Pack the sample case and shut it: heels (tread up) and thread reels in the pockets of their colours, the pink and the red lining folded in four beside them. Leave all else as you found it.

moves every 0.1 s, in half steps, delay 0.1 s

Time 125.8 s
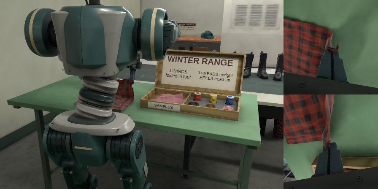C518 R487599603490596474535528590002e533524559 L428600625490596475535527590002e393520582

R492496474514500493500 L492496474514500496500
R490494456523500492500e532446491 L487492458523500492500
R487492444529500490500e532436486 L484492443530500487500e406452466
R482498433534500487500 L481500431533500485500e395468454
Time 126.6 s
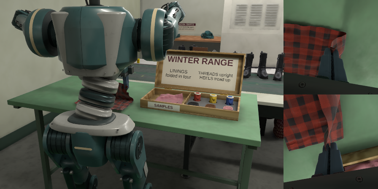C518 R480601581506599514536484592002e536505556 L421602604505599515536485592002e360513569

R473544434536500489500 L477544436533500485500
R475548444529500490500e429546516 L479548447528500488500e445564435
R480550456524500493500e456578517 L484550458525500491500e462566446
R485544469518502495500e476582511 L487544470519500492500e477550458
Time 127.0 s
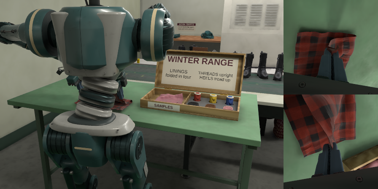C518 R475611567515592536533461586002e520507559 L417611591514592536533461586002e345527555

R491532482512500497540e487562506 L495532484513502494540e489530476
R496518493508500497540e492532503 L497520492508502497540
R499508498504500499540e498512501 L499510498503500501540
R500502500501500502535 L500502500500500500533
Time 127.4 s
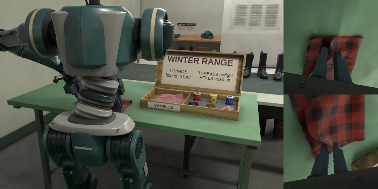C518 R473617564517588544532453582019e516520560 L415617587517588544532453582022e341534549

hold
hold
hold
hold
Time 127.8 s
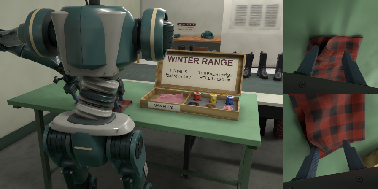C518 R473617564517588544532453582045e517520560 L415617587518588544532453582046e341534549

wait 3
R502494499497500499500 L497494499498500501500
R502486496496500501500 L496486498497500502500
R504472492492502503500 L492472498491500504500
R507458488487504506500 L489456498487502506500
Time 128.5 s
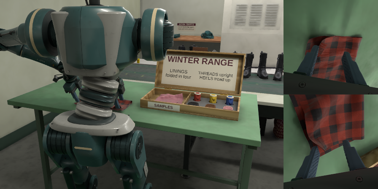C518 R474614563516590541533456583045e519518560 L415614587516590541533456584046e340532548

R505450485484512508500 L494450502483512507500
R499450484484524513500 L503452505482524505500
R488462486488538515500 L518462517481540503500
R479476490493552519500 L533476524482554502500
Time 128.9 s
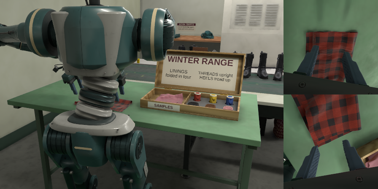C518 R473604560513595529550468581045e527513559 L415605589518595526548468582046e340527548

R470488494497562521500e497516502 L544486531482564502500
R468492495501566523500e489516502 L548490533483570504500
R465492494504568521500 L548492533486572504500
R465492494508568519500 L547494531486572504500
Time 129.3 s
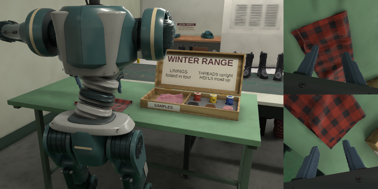C518 R466602559511596524585478548045e526516560 L425602595523597504582479553046e349525560

R463492498510568519500 L549494530486572507500
R460494505512564518507 L551494526488570510506
R448498515514562517500 L559498516489570512500
R436502526515560516500 L567504504491568515500e605498558
